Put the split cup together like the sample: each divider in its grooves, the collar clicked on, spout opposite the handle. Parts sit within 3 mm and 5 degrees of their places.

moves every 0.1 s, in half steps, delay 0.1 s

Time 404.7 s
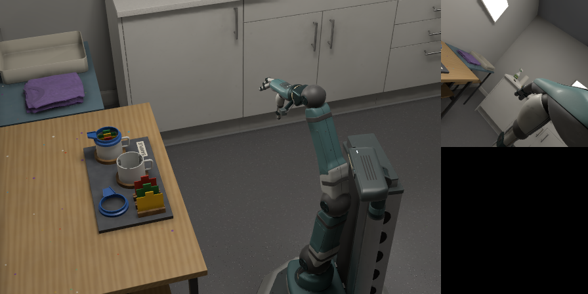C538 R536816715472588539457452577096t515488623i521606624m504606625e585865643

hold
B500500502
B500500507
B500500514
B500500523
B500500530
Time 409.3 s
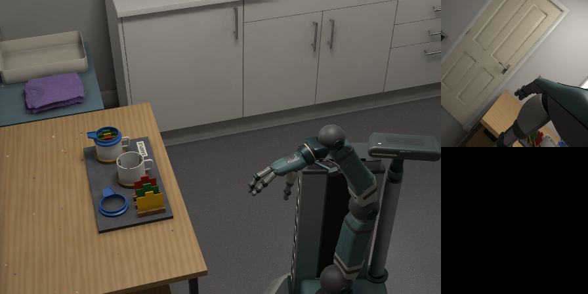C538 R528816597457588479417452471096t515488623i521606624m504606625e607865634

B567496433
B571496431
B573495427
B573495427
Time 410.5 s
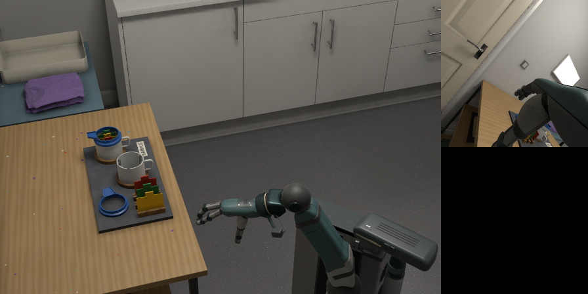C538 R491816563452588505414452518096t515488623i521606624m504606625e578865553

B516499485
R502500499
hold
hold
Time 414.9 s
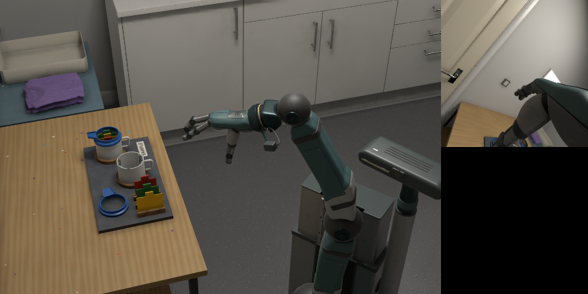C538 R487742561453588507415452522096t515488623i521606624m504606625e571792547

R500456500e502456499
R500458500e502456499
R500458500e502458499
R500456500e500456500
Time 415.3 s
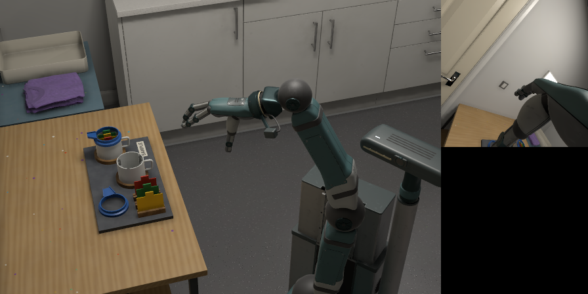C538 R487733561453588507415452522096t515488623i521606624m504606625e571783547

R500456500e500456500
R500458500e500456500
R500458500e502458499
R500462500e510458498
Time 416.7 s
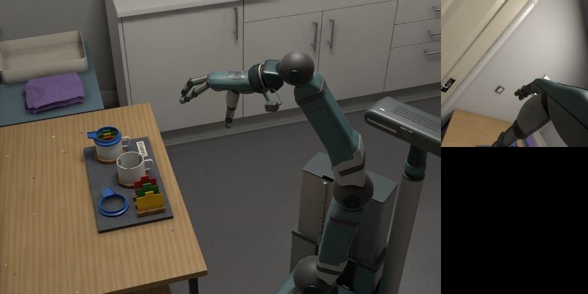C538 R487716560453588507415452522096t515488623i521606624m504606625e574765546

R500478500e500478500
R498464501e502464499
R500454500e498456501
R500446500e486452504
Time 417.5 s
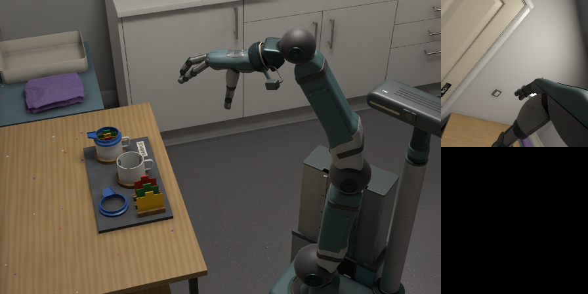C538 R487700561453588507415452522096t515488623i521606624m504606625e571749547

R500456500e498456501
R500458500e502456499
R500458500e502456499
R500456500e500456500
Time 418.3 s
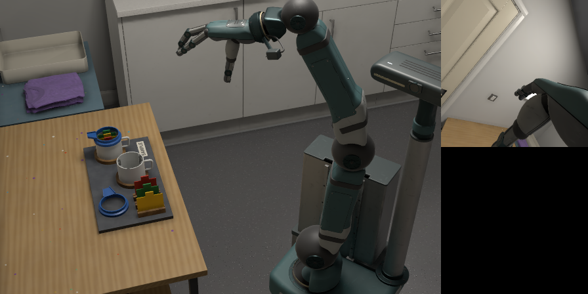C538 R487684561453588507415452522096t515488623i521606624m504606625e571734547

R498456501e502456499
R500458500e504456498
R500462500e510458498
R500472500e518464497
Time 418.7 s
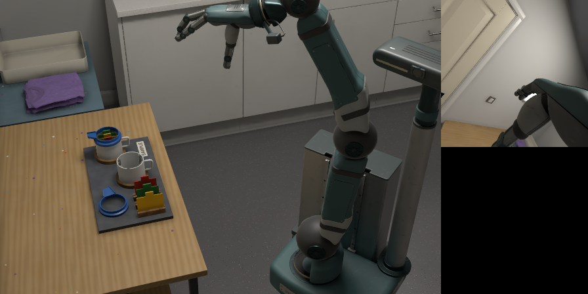C538 R487675561453588507415452522096t515488623i521606624m504606625e571725547

R500484500e514478496
hold
hold
hold
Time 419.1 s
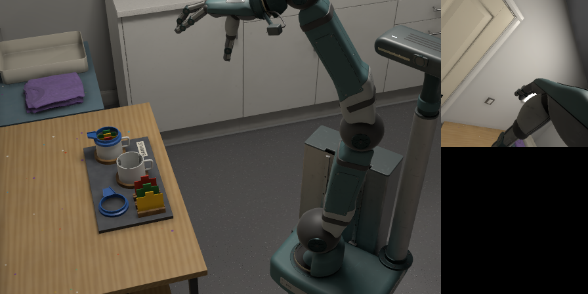C538 R487671561453588507415452522096t515488623i521606624m504606625e574720546

Rm500498500
Ri498500500m500481499
Ri496500500m500456485
Ri495500500m501444462
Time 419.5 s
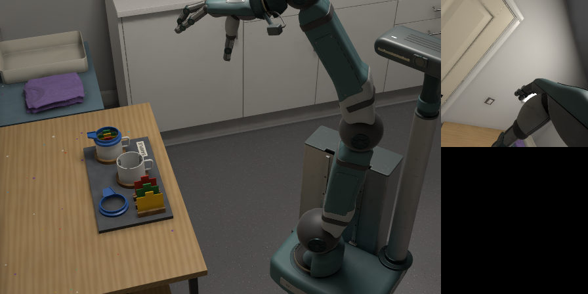C538 R487671561453588507415452522096t515488623i521606624m504601625e574720546

Rm502458456
Ri498500500m502481468
hold
Rm501498493
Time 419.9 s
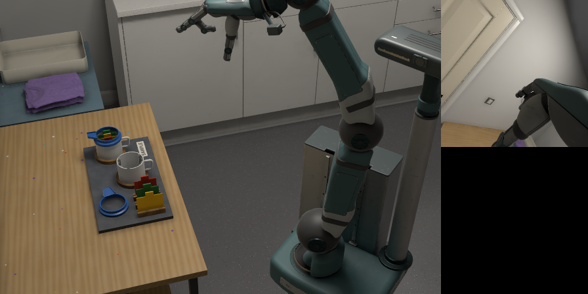C538 R487671561453588507415452522071t515488623i516604624m506545582e574720546

Rt500501500i499499500m500500495
R491504504t500511501i499489501
R477514512497504499500t500514501
R457526522495508498500t500515501i500485501
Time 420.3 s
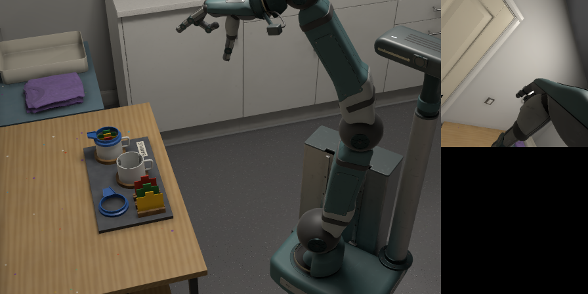C538 R487671561453588507415452522067t515491624i515602625m506544575e574720546

R442538533492512497500t500513500i500487500
R430546540490512498500t500513500i500487500
R425552544490514498500t500513500i500488500
R422560548490514498500t500512500i500488500
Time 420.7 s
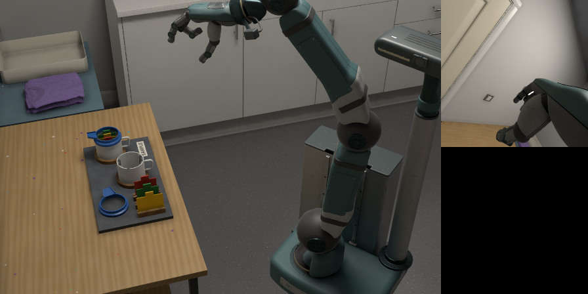C538 R474680568455589505416456532037t515511624i515582625m506544574e571720546

R422564552488514498500t500510500i500488500
R425568553488514498500t500509500i500488500
R427572554488514498500t500509500i501488500
R432576555488514498500t500509500i500495500
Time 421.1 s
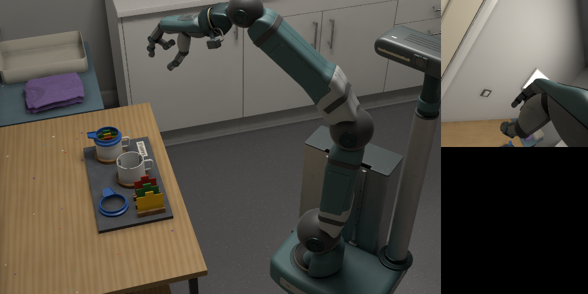C538 R460691576457590503419460542020t515522624i515570625m506544574e568719547

R437580557488514498500t500503500
R441582557488514498500t501514496i502484495m500500498
R446584557488516498500t500504500i500498500m500499500
R452588557488516498500t501514495i502486495m500500499
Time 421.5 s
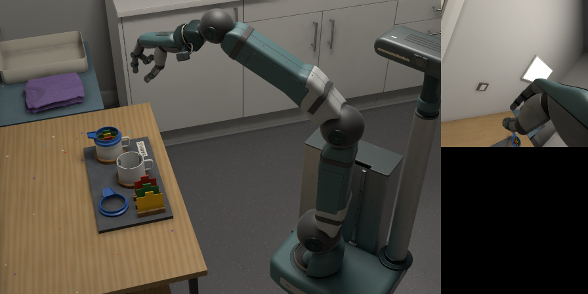C538 R447707587458591499423465553007t516530624i516561625m506544574e563719548

R457592557488516498500t499497501i499507502m500500501
R462594555488516498500t500507498i501493498m500500499
R469596554489516500500t499493502i499507502m500500501
R475598554489516500500t500495502i499506502
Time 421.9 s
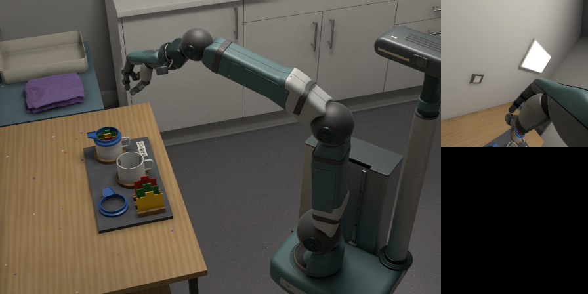C538 R438726598459591495429471564000t515537622i516556624m506544574e557718550

R482600555488516498500
R486602554488516498500i499504501
R490604554489516500500
R498604553489516500500
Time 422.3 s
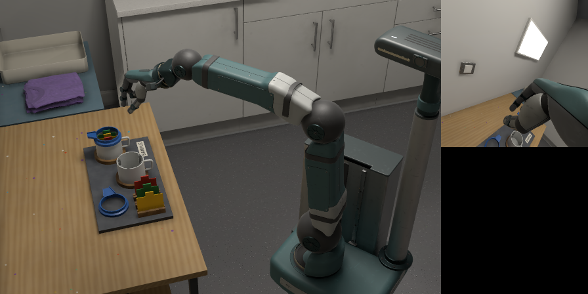C538 R433749610459591492437478575005t515532624i515561625m506544575e552719553

R505604552491516499500
R506606552491516499500
R509604548491516499500
R511604547489516500500
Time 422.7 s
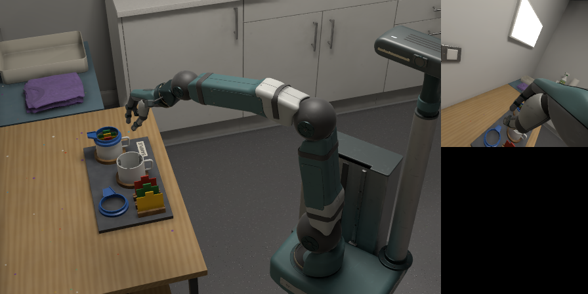C538 R433768619458590490445483582006t515532624i515561625m506544575e548719556

R512604549489516500500
R512606549489516500500
R512606549489516500500
R514606548491516499500
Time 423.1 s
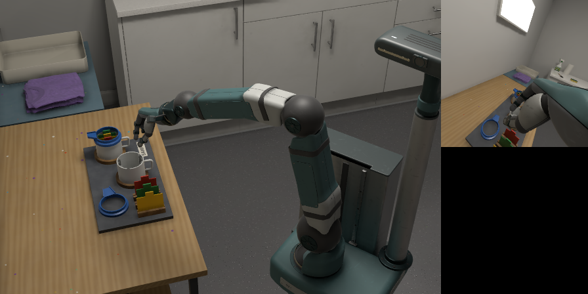C538 R435792629457589488456491590006t515532624i515561625m506544575e540721563

R515606550491516499500
R512604549492516501500
R512606549490516502500
R512604545492516501500
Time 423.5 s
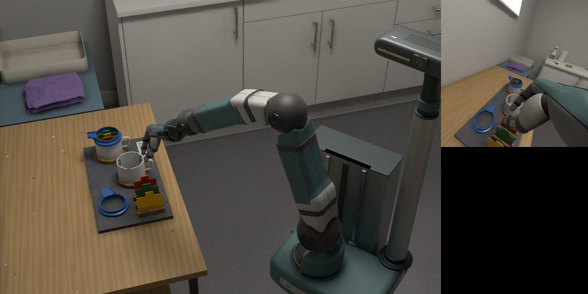C538 R437811638455589487465496594006t515532624i515561625m506544575e533724570

R513600542492514501500
R509582531494510500500
R506560519
R504536509500502500500
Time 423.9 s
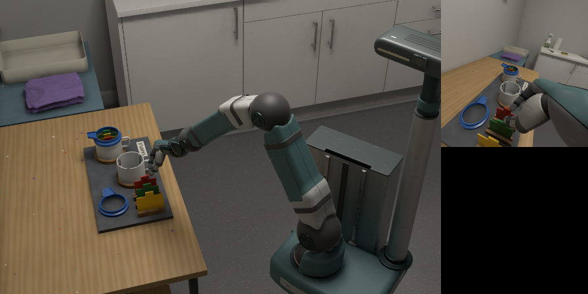C538 R439831645454587486475502597006t515532624i515561625m506544575e524731580

R504520505500502500500
R503508501
R500504500
R500502500
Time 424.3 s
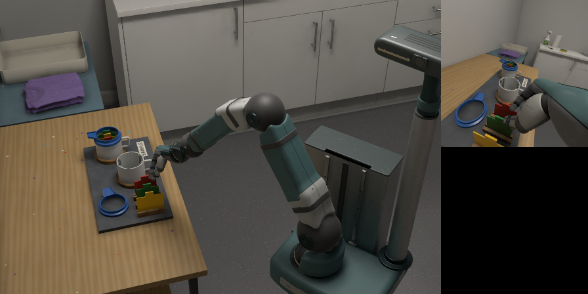C538 R440837647453587486476502597006t515532624i515561625m506544575e522733582

hold
hold
R499502498
R494510496500498500500
R486520493500496500500
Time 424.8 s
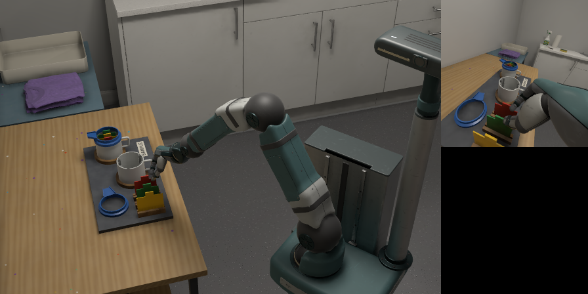C538 R439837647453587487476502597006t515532624i515561625m506544575e522733582

R481530491500496500500
R481536491500496500500
R484534494
R490526496500498500500
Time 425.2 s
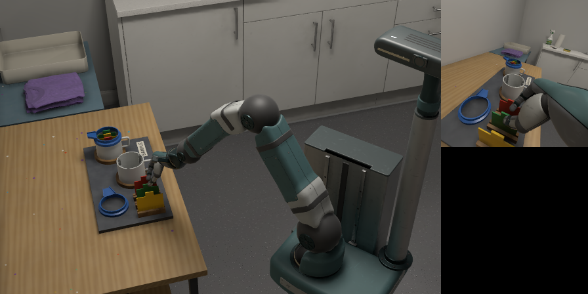C538 R436843645454588485474502596006t515532624i515561625m506544575e518736584

R495516498
hold
hold
hold
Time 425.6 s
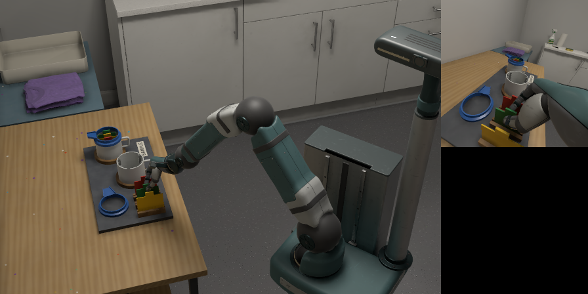C538 R435846645454588485473502596006t515532624i515561625m506544575e516738586

Rt500506500i501496500
hold
Rt500506500i501495500
Rt500505500i500495500
Rt500505500i500496500
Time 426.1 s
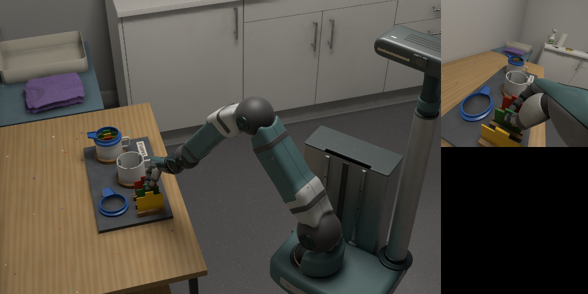C538 R435846645454588485473502596000t515538625i516557625m506544575e516738586

Rt499505500i500495500
Rt500503499i501497499
Rt500506497i501493497m500500497
Rt501506497
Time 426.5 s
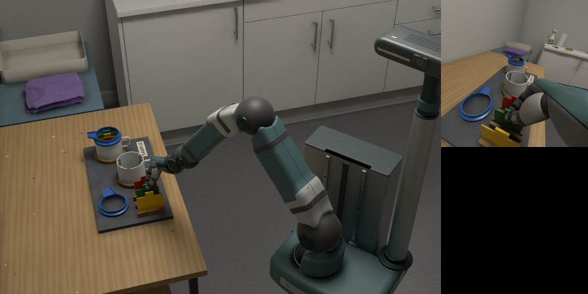C538 R435846645454588485473502596000t515539625i516555626m506544574e516738585

Rt501509497i501492497m500500497
Ri501492498m500500497
Rm500500497
R500492500
R500478500m500500497
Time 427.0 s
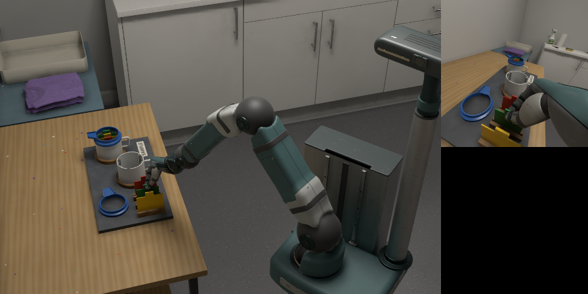C538 R435846645454588485473502596000t515540624i516554626m506544569e516738585

R500456500
R500434500m500500497
R498418501
R497404503
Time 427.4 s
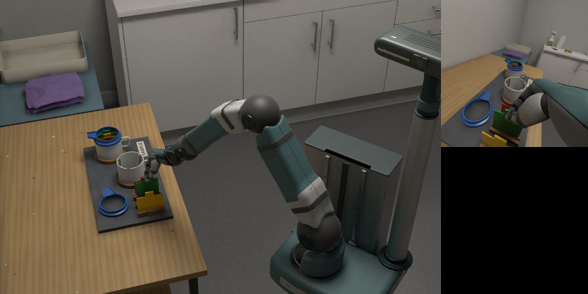C538 R435834645454588485473502596000t515540624i516554626m506544566e521733581

R488410522500502500500t501508498m500501498
R476432551500504500500
R463462576500506500500
R454484591500506500500
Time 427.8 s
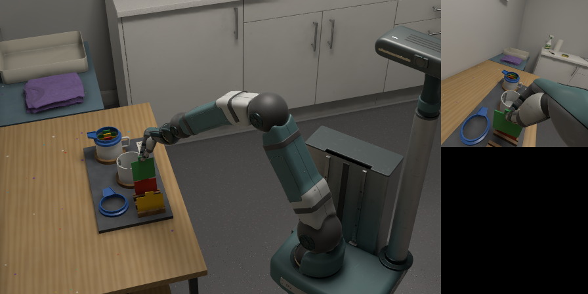C538 R432820651454588486475502597000t515540625i516554626m506545564e524731580

R453496595500506500500
R454502597500506500500
R457504594501506502500
R459506589501506502500
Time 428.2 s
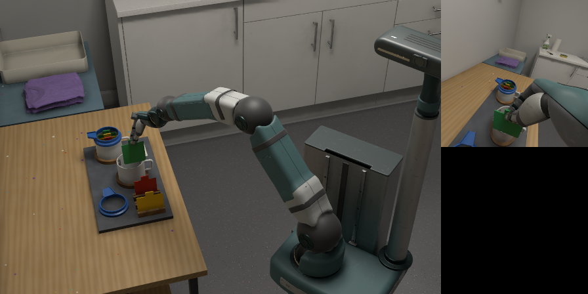C538 R421819673454588488479503598000t515540625i516555626m506545564e513744593

R467510572
R481520547
R492522523
R499516507
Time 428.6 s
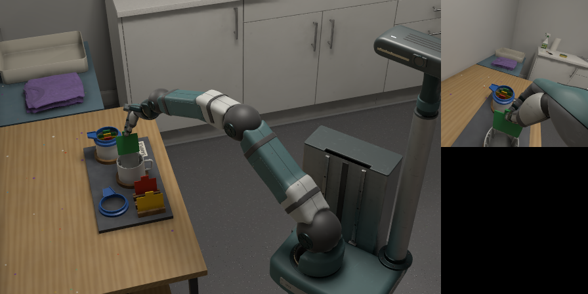C538 R416822683454588489481503598000t515540625i516555626m506545564e509753599

R501510502501500502500
R500506500
R500504500
hold
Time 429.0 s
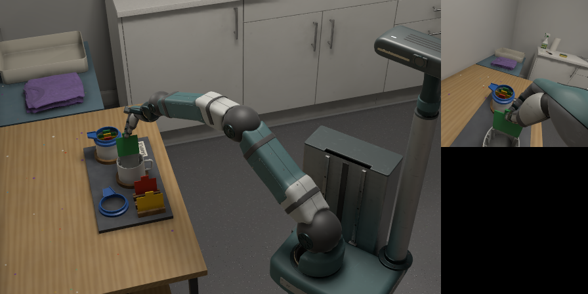C538 R416824684453588489481502598000t515540625i516555626m506545564e508755600

R500500500500500500500
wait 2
R502502499503500501500
R503502497506498504500
R503502497509498505500
